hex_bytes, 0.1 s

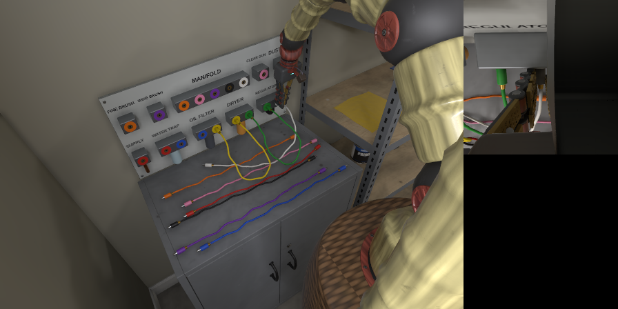R 139 632 966, -9 98 15, 86 0 52, 12. Base. Camera 781, -8 68 73, 99 11 0

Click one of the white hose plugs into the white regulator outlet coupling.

8078047FE8018097F2D2C800800800
